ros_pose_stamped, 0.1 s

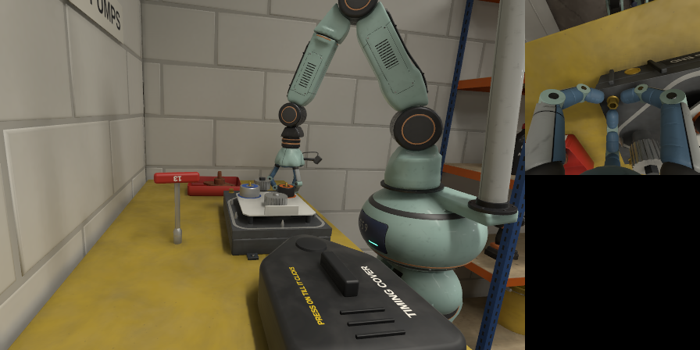R 289 -160 909, 0 -1 -100, 69 72 -1, 27, tips 0 -22 133, 19 10 132, -19 11 132. Base. Camera 547 748 1161, -18 -96 -21, -98 17 5
pose: {position: {x: 0.2892, y: -0.1596, z: 0.9094}, orientation: {x: -0.373, y: -0.928, z: 0.004, w: 0.000}}
gripper: {position: 0.0271}
thumb: {thumb_x: 0.0000, thumb_y: -0.0218, thumb_z: 0.1326}
index: {index_x: 0.0186, index_y: 0.0103, index_z: 0.1323}
middle: {middle_x: -0.0189, middle_y: 0.0107, middle_z: 0.1323}
base: {forward: 0.0000, left: 0.0000, turn_left: 0.000}

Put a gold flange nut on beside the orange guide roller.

gripper: {position: 0.0183}
thumb: {thumb_x: 0.0000, thumb_y: -0.0158, thumb_z: 0.1326}
index: {index_x: 0.0146, index_y: 0.0083, index_z: 0.1323}
middle: {middle_x: -0.0149, middle_y: 0.0087, middle_z: 0.1323}
